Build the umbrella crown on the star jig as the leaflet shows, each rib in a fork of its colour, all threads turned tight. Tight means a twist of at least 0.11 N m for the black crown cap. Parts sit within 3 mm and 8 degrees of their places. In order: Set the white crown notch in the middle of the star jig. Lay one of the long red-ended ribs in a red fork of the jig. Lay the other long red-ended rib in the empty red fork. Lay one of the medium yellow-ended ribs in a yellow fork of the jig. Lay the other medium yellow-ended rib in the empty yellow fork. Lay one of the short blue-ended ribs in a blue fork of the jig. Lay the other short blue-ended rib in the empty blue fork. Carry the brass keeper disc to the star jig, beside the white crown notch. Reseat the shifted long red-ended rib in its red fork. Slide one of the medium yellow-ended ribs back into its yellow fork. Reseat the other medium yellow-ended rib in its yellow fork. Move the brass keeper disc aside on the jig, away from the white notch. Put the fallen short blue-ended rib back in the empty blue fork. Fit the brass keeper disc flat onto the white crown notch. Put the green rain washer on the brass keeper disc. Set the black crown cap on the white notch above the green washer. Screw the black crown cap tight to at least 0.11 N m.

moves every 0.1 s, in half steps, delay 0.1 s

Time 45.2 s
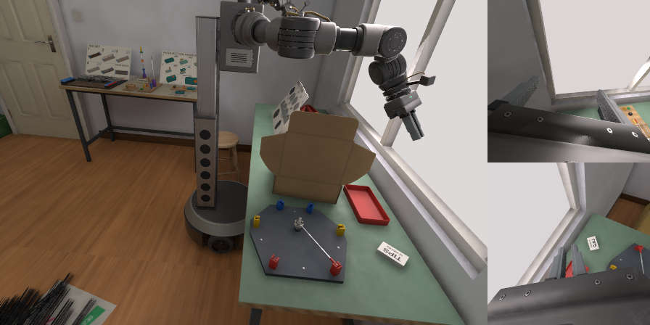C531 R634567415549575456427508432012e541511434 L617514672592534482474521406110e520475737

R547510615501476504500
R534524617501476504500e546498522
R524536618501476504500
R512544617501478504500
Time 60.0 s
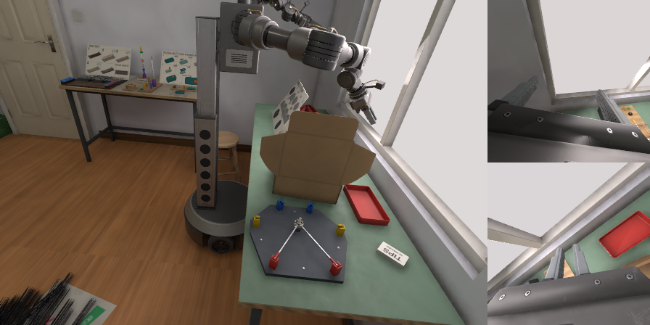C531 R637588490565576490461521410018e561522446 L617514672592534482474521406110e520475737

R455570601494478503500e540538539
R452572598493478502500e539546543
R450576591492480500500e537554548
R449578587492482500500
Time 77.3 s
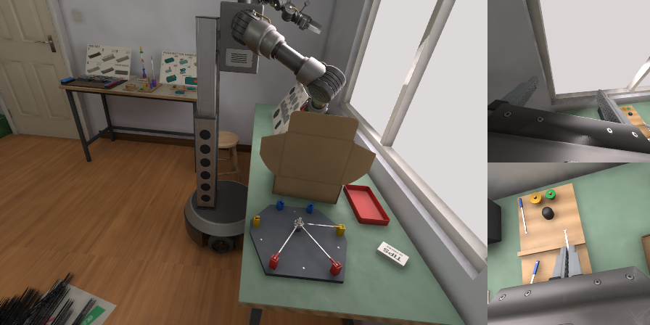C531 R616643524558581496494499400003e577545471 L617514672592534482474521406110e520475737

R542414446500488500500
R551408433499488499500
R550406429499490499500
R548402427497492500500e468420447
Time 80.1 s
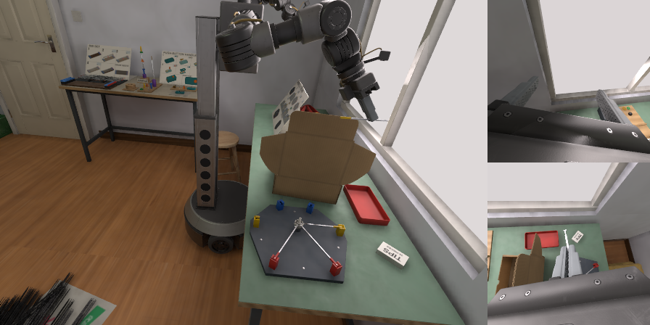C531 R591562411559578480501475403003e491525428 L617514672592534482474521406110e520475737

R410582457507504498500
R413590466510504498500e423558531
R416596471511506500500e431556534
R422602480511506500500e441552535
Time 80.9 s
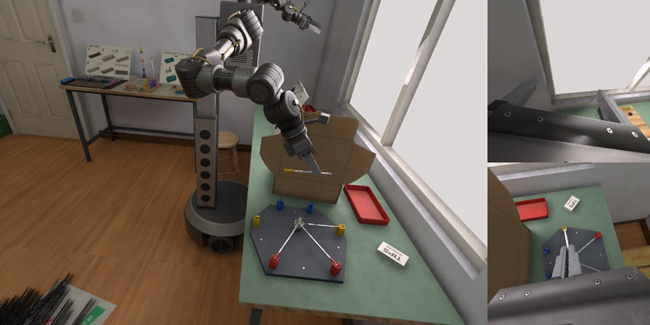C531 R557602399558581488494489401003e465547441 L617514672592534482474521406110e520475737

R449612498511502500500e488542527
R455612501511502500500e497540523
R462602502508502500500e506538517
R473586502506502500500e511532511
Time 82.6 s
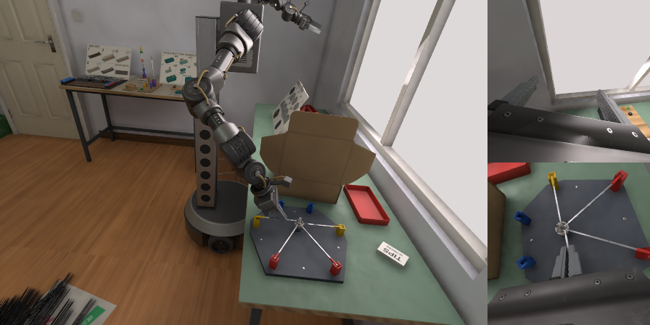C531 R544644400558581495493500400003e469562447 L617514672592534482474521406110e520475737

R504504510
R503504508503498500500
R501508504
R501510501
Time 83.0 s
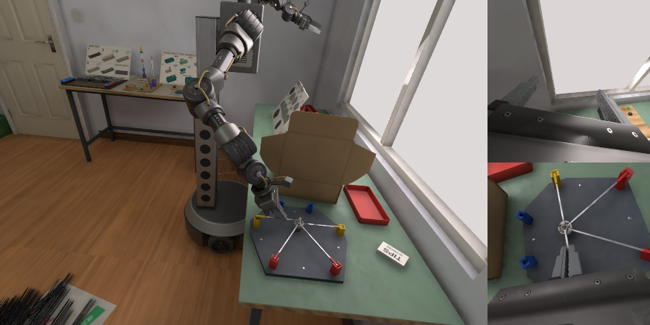C531 R545645401558581498494501400003e470562447 L617514672592534482474521406110e520475737

R500510500
R500510500
R500510500
R500508500
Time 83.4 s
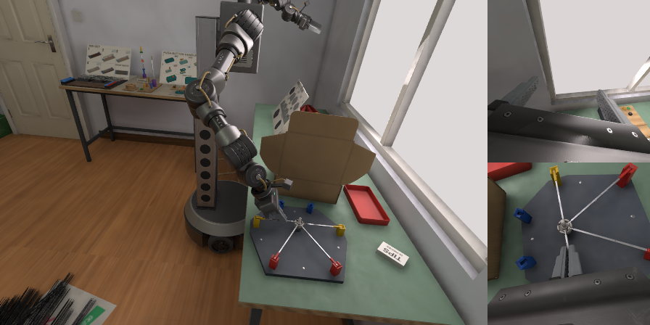C531 R545647401558581497494501400003e471563447 L617514672592534482474521406110e520475737

hold
hold
R500500500500500500512
hold
hold
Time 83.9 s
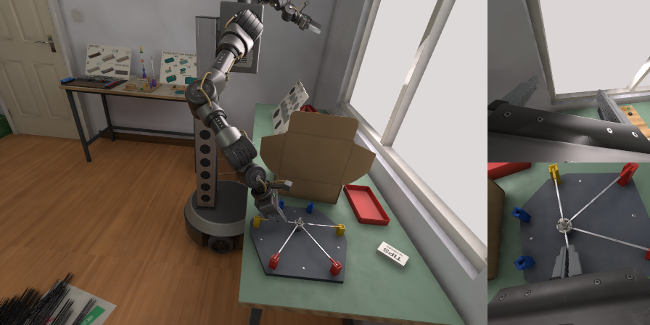C531 R545648401558581497494501400004e471564447 L617514672592534482474521406110e520475737

hold
hold
R500488500
R500474500
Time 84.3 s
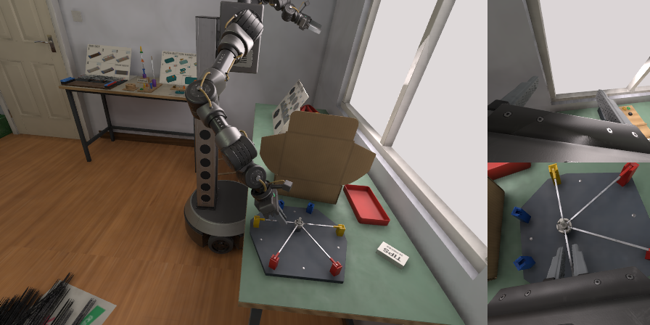C531 R545648401558581497494501400015e471563447 L617514672592534482474521406110e520475737

R503450500
R506428500497500500503
R514404497494500500500e470464493
R523390497492498500500e476462490
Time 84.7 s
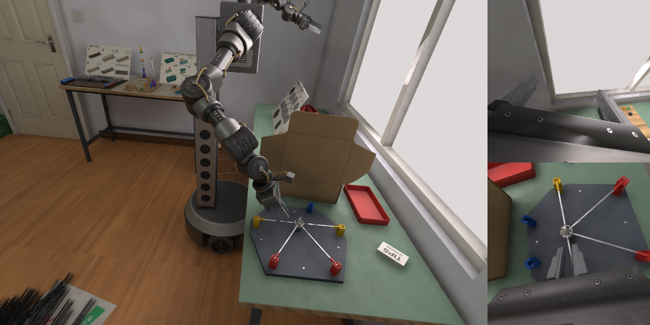C531 R546636401558581496494500400017e465557446 L617514672592534482474521406110e520475737

R535380495489498500500e487458485
R544384495489498500500e500456477
R555386492490498499500e515452470
R562392493492498500500e531454466
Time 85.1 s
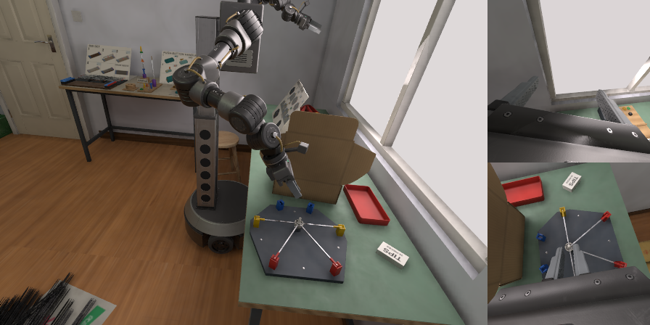C531 R553611400558581490495492400018e465548442 L617514672592534482474521406110e520475737

R571394496492498500500e543456464
R578396500490498502500e556456462
R584402506490500502500
R589408511493500502500
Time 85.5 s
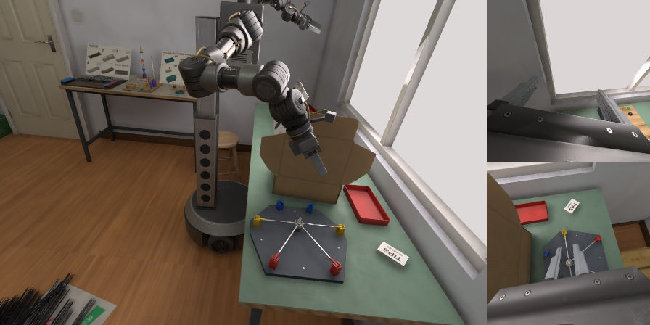C531 R568589399558580485496485401018e475538434 L617514672592534482474521406110e520475737

R594414518493498502500
R595422526493498502500e583444472
R598430534493500502500e589444478
R601436542496500501500
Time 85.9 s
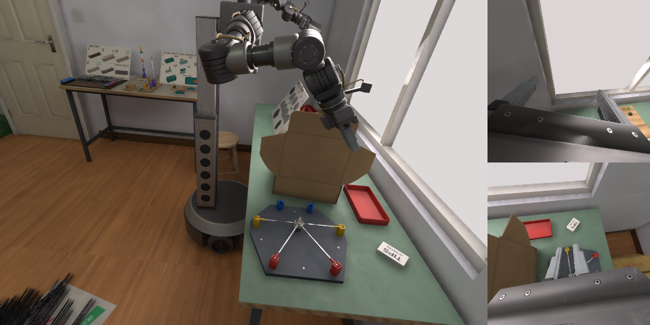C531 R588572403557580481497479402018e493525428 L617514672592534482474521406110e520475737

R600450552497500503500
R598458562497500503500
R597468572
R596480582499498501500
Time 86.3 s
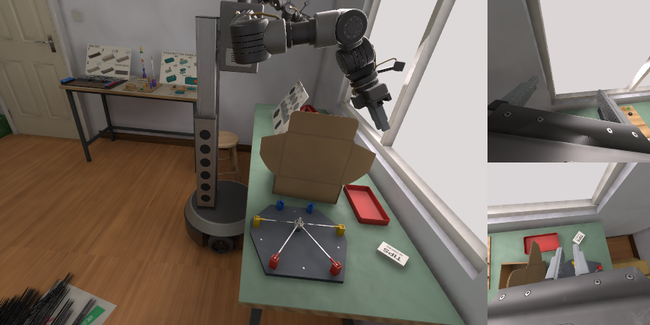C531 R609561414555581479497477403018e513510427 L617514672592534482474521406110e520475737

R590494588
R586504595
R578516601503498500500
R569526604504498501500e590466537
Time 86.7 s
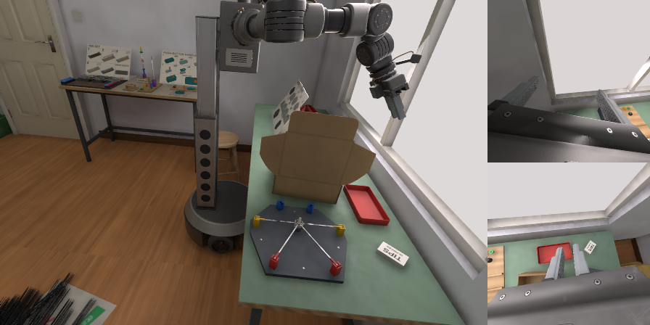C531 R627560433555581479498476403018e534501432 L617514672592534482474521406110e520475737

R561536607504498501500
R552544607506498500500
R545554608506498500500
R540560608507498498500
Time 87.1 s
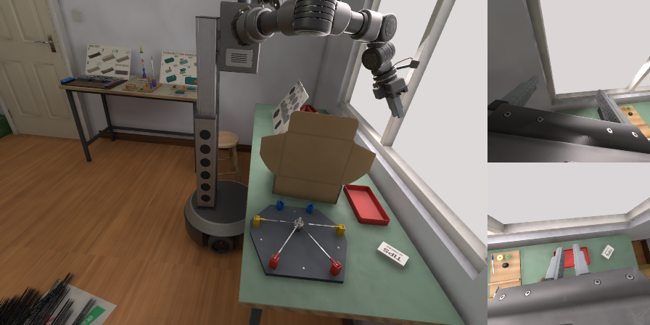C531 R640569455555582482499480402018e552498441 L617514672592534482474521406110e520475737

R531566606508498500500
R526572606508498500500e570524549
R521574604508498500500e566528550
R516578604510496498500e557536547
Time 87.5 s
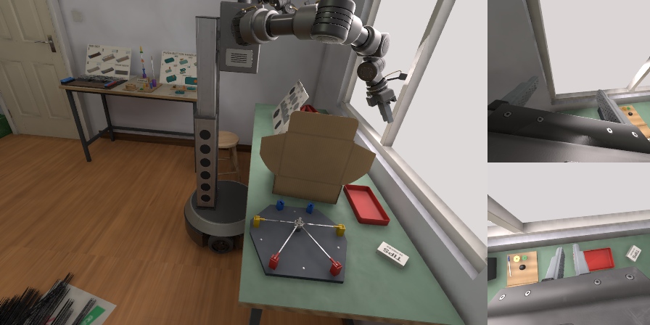C531 R647583478555583487500485401018e567503451 L617514672592534482474521406110e520475737

R509580603510496498500
R504584602510496498500
R503584600508498500500
R500584598507498498500
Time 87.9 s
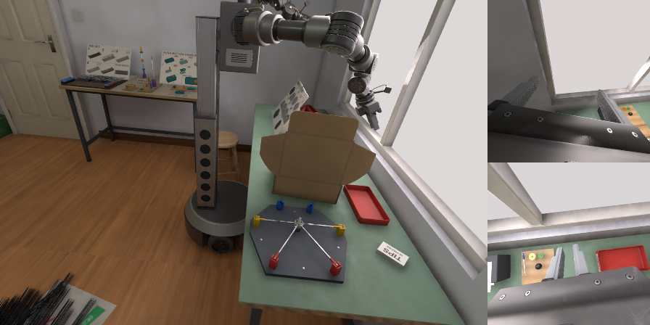C531 R649600499555583494502491400018e578513462 L617514672592534482474521406110e520475737

R496584602507498498500
R493582602507498498500e538560565
R492580603507498498500e535558570
R490578605507498498500e531562577
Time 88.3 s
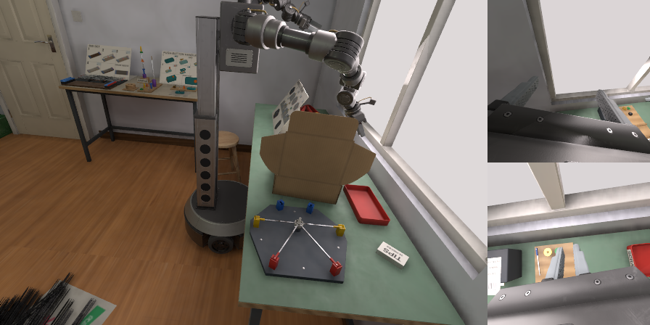C531 R648618520556583498503496400018e586526477 L617514672592534482474521406110e520475737

R490572605
R490568605
R491564589501502499500
R492566568
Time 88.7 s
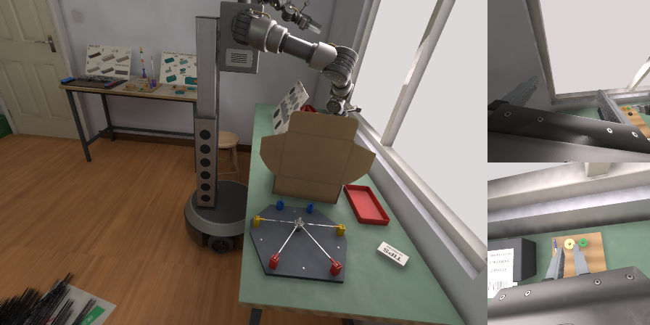C531 R647633542556583501504498400018e591539494 L617514672592534482474521406110e520475737

R496556541501500499500
R497542517
R499524501
hold
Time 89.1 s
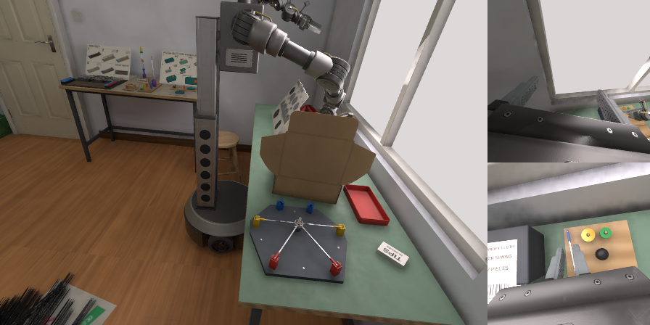C531 R646644550557582501503499400018e590547501 L617514672592534482474521406110e520475737

hold
hold
R501518499
R501538499
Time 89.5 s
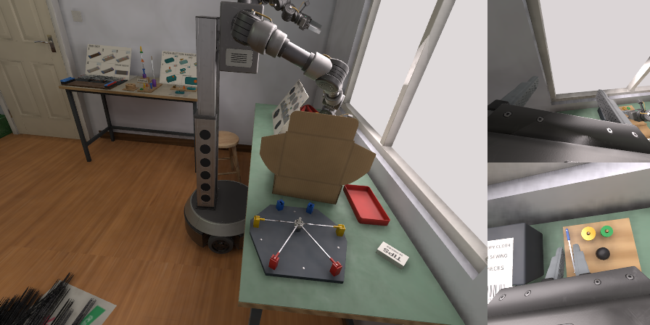C531 R646645550557582501503499400018e590548501 L617514672592534482474521406110e520475737

R500544500501500501500
R500536500
R500524500
R499514499
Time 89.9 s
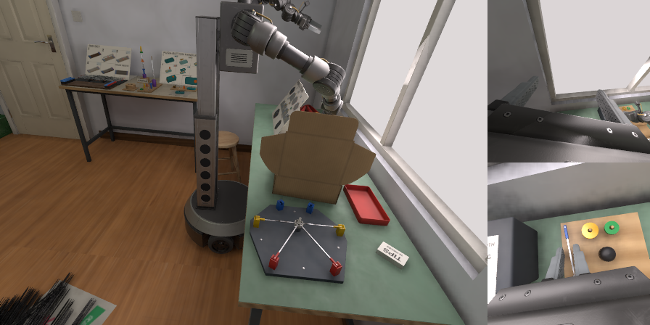C531 R646653549556583502503500400018e588553504 L617514672592534482474521406110e520475737

R500504500
hold
hold
R500500500500500500482
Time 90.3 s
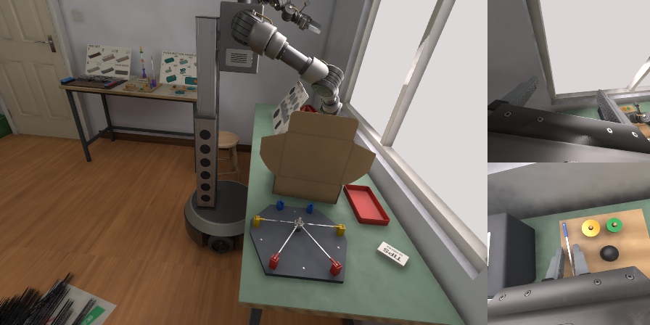C531 R646654549557582502503500400018e588553504 L617514672592534482474521406110e520475737

hold
hold
hold
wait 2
R499486499
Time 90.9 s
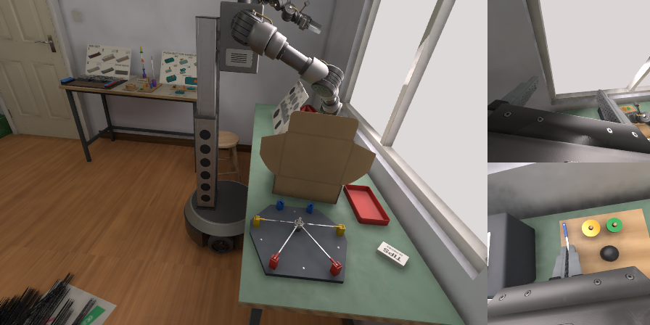C531 R646654550557582502503500400003e588553504 L617514672592534482474521406110e520475737

R499468499e510474490
R497446494
R491430486
R480416466499496504500
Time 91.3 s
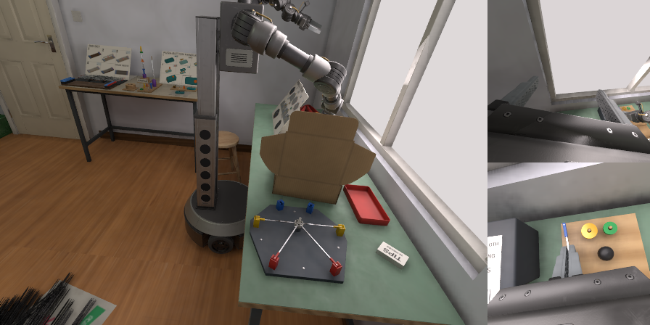C531 R646646549557582502503500400003e590546499 L617514672592534482474521406110e520475737

R468410447499494507500
R465410430500494508500
R468410418500492508500e479418404
R475410411500492506500
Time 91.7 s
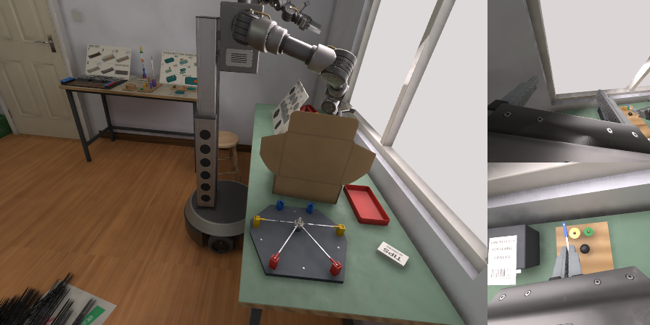C531 R639627537553585504507500400003e588531481 L617514672592534482474521406110e520475737

R480412408500492503500
R487416407501492501500
R493418404501492501500
R497420400501492501500
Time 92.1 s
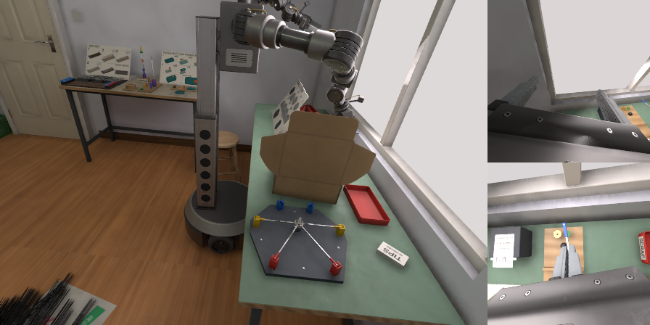C531 R635609518551586507513500401003e577517461 L617514672592534482474520406110e520475737

R499420398500492500500e430446423
R501424398501494499500
R503426397500494497500
R504428392500492497500
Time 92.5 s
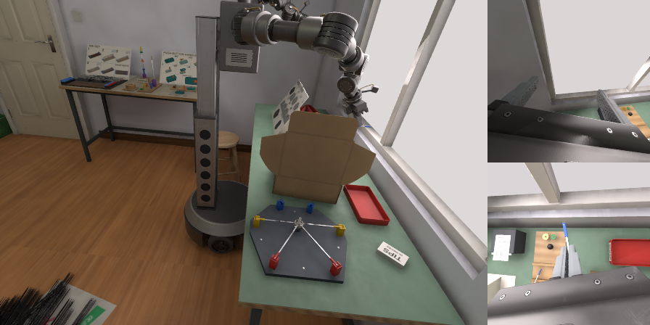C531 R635593497551585511518501402003e560508445 L617514672592534482474521406110e520475737

R504428390500492497500
R503436388500494497500
R503440385499494496500
R501444387499492496500e447484477
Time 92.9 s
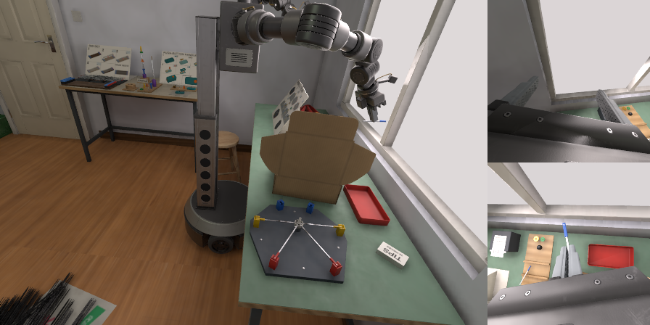C531 R636579474552584513523501403003e545505436 L617514672592534482474521406110e520475737

R498448384497492497500e450486480
R496456384497492497500
R493464381497492497500
R487476381497492497500
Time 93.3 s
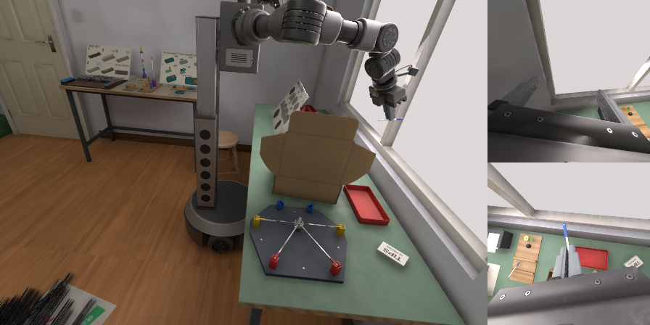C531 R635569450553583516530499404003e536503433 L617514672592534482474521406110e520475737

R481488381497490497500
R473506384499488496500
R465522393500486497500
R453544404499484499500
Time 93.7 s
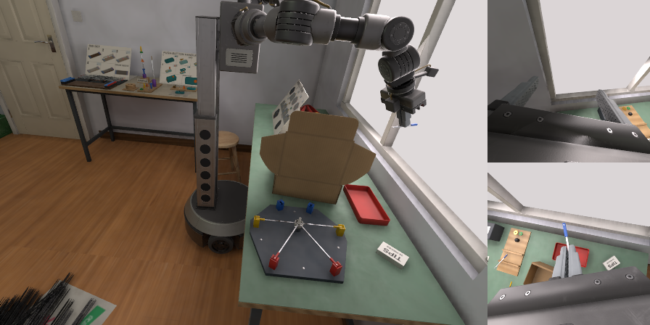C531 R630568425554582520537498407003e534505432 L617514672592534482474521406110e520475737

R446560417500482500500
R438578434501482499500
R431588450501480499500
R425596466503478500500
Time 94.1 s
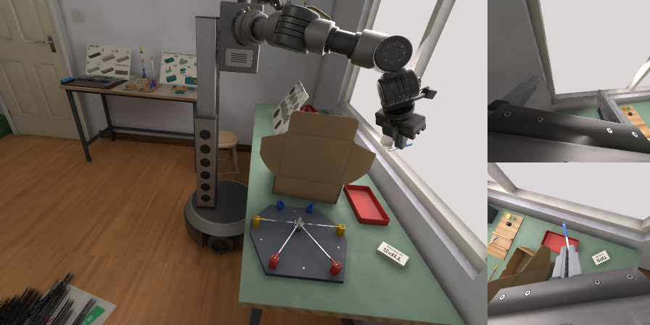C531 R618581410551581528549499413003e534511431 L617514672592534482474521406110e520475737

R422596480503478500500
R418598493501478501500
R415594501501478501500
R412590507501478501500
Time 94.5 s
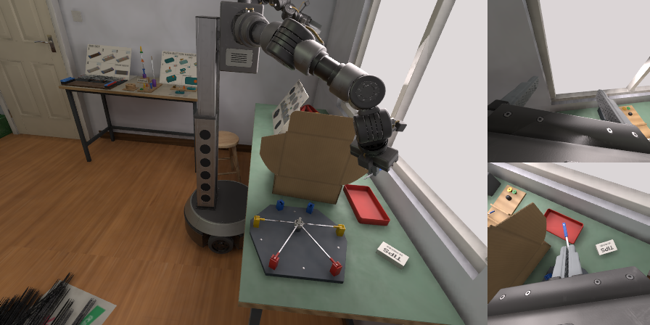C531 R602601406545581537563500422003e530519430 L617514672592534482474521406110e520475737

R407588510500478500500
R401584516499476501500
R397582517499476501500
R403574520497478500500
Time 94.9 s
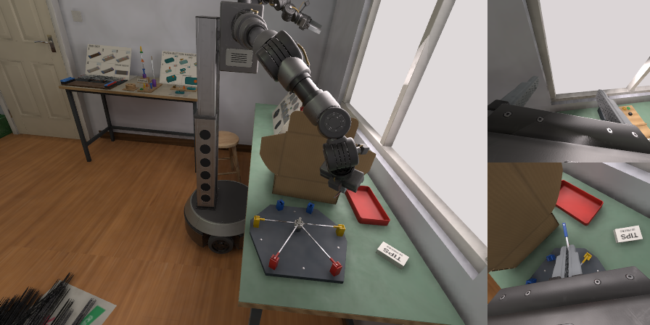C531 R582620408538581544575501434003e523526429 L617514672592534482474521406110e520475737

R414568517496482501500
R441560512496488501500
R468558508499492501500
R487552502
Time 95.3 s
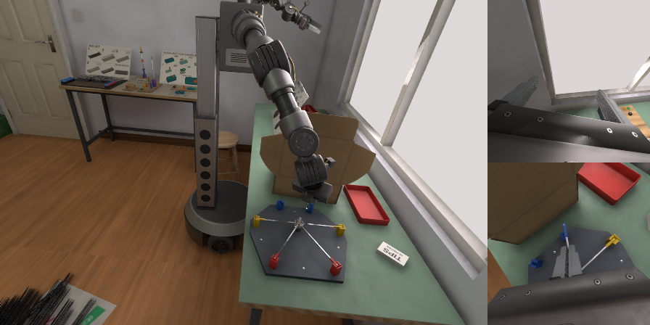C531 R566634411532583546582500443003e520532430 L617514672592534482474521406110e520475737

R496548501
R500536500
R500524500
hold
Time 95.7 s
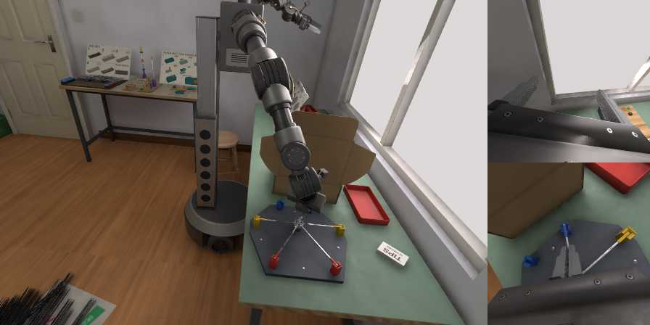C531 R566643411531583547583500444003e522542432 L617514672592534482474521406110e520475737

R499502501
hold
R500500500
hold
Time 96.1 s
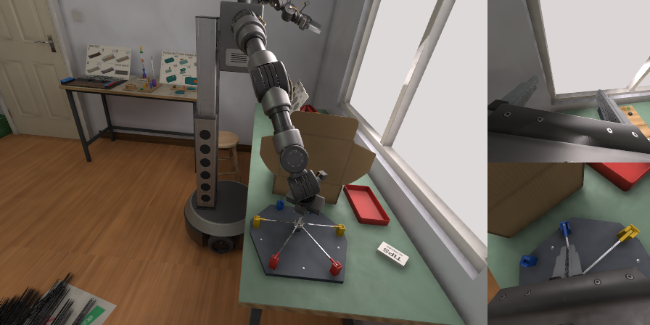C531 R565643411532583546583500444003e522542432 L617514672592534482474521406110e520475737

R500502500500500503500
R499504499499500504500
R499506499
R499510499
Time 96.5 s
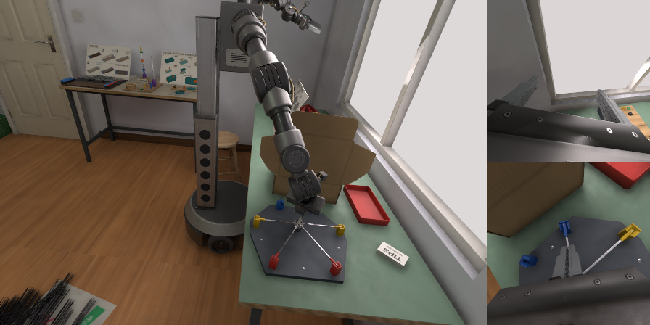C531 R565644411530584546583501444003e523542433 L617514672592534482474521406110e520475737

R499512501
R499512501
hold
hold
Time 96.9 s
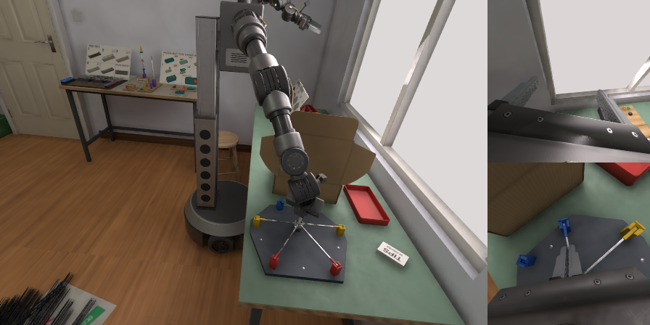C531 R565646411530583546583501444003e523545434 L617514672592534482474521406110e520475737

R500500500
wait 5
R500500500500500500512
hold
hold
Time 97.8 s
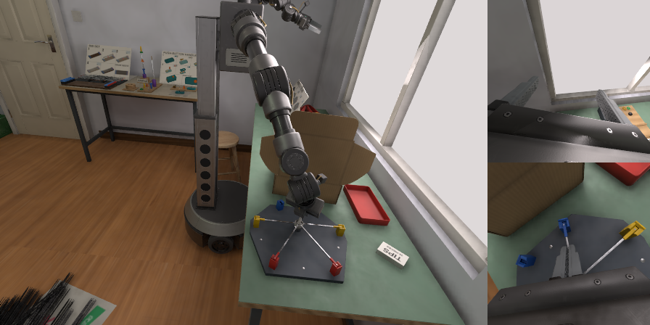C531 R565646411530584546583501444008e523545434 L617514672592534482474521406110e520475737

hold
R500494500
R500482500
R504466499
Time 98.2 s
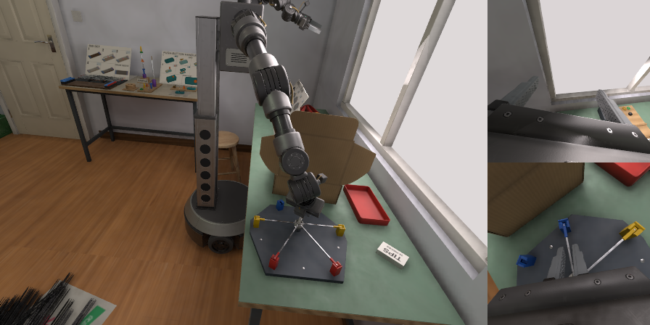C531 R565645411530584546583501444015e523543433 L617514672592534482474521406110e520475737

R514444494500504500500
R528428488501512499503
R549420478500522497500
R570416471500530497500
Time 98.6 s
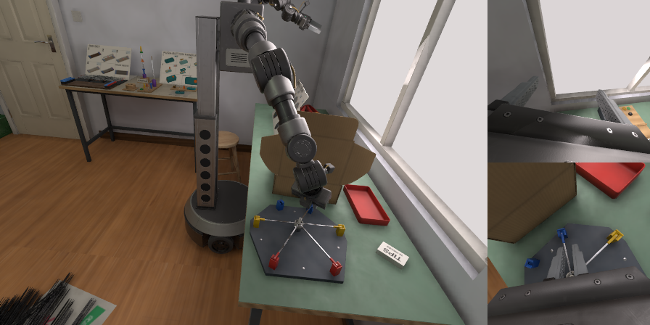C531 R571631408535583543578500437018e521530429 L617514672592534482474521406110e520475737

R583414466500534497500
R586412466500534497500
R587408470500532497500
R587404476500532500500
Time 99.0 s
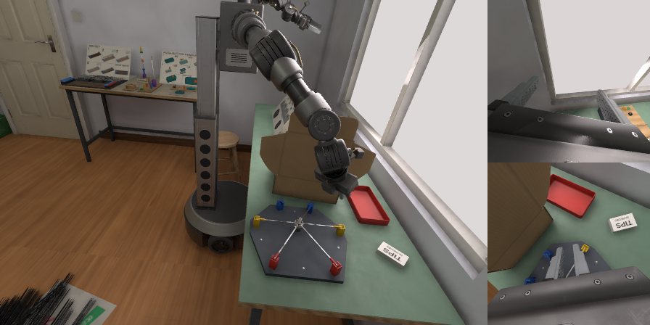C531 R588613402546582533560499420018e522522428 L617514672592534482474521406110e520475737

R589404483500532500500
R589406492499532501500
R589408503499532501500
R588412516499530501500
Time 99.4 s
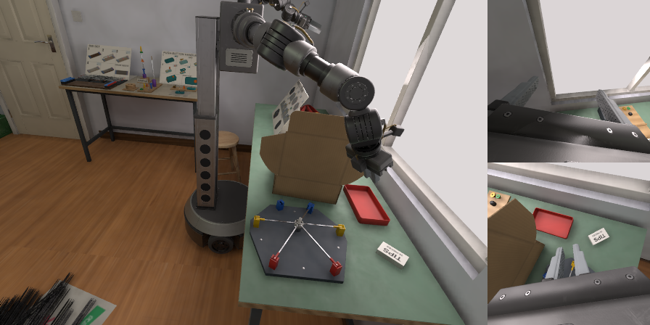C531 R607593400552583522540499408018e527515429 L617514672592534482474521406110e520475737

R588416530500530503500
R587424543500530503500
R581436557500530503500
R575450570501528504500
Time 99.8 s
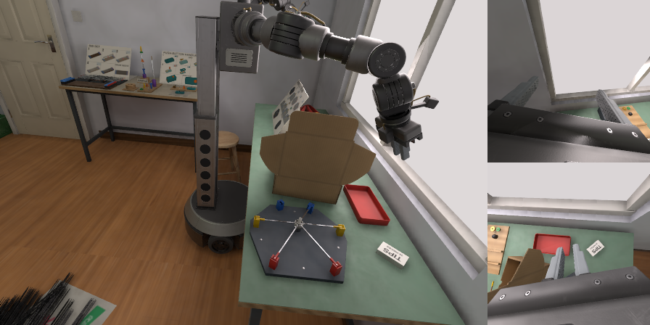C531 R624577408553584510519499402018e533510431 L617514672592534482474521406110e520475737

R568464585503526506500
R558478595502524507500
R548494605503522508500
R538508613503520508500e550486523
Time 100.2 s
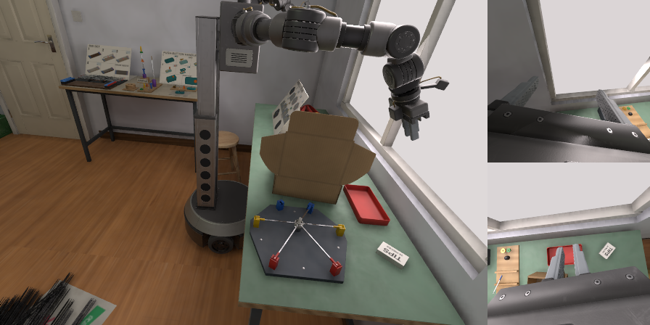C531 R637572427550586501501501400018e542507435 L617514672592534482474521406110e520475737

R529520614503518508500
R519530616504516510500
R507542616504514510500
R500548615504512510500
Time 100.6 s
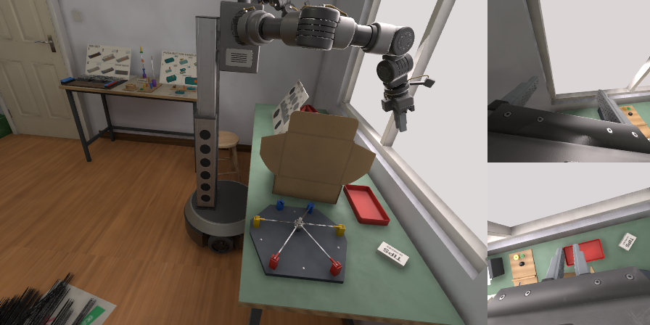C531 R642578452545590497489503401018e552507440 L617514672592534482474521406110e520475737

R490554613506512511500
R485558613506510511500
R479564611504510513500e551518539
R473566611504510513500e553520543
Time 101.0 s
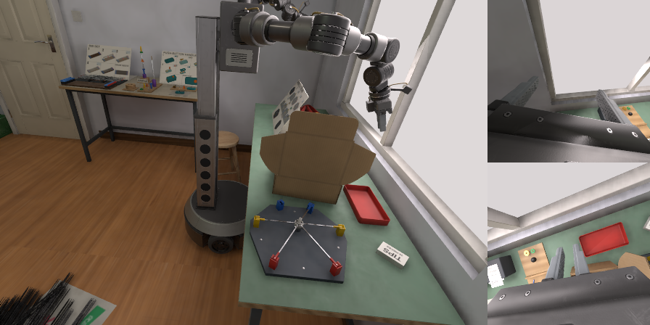C531 R639590475537593497480505402018e563511447 L617514672592534482474521406110e520475737

R469566609504508513500e553526543
R463568607504508513500e549532545
R458570604504508513500e547534549
R453568603504506513500
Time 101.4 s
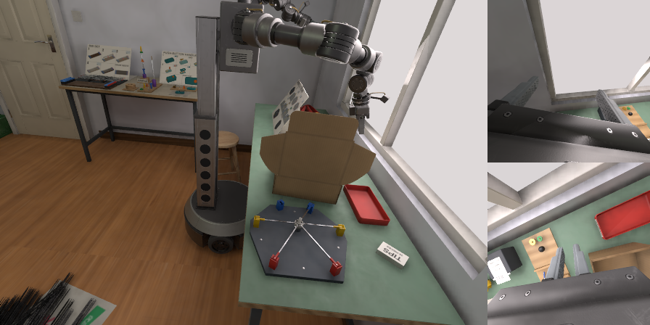C531 R632604498529596498474505404018e574517457 L617514672592534482474521406110e520475737

R449566601503506514500
R445564600503506514500
R442562600503504514500
R439558597503504514500
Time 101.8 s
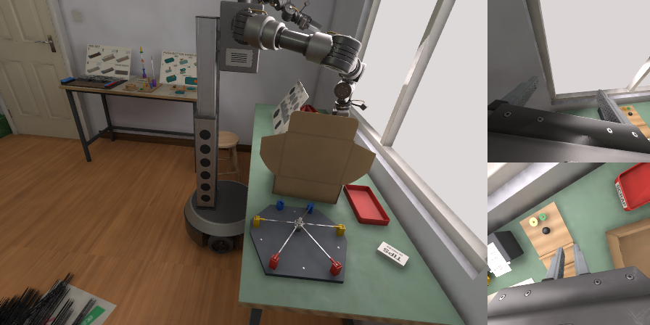C531 R621618519519598499470505405018e583526470 L617514672592534482474521406110e520475737

R438552596503504514500
R433548594503504514500e529540573
R431546597503504514500e528536577
R433544591502502513500e521542576
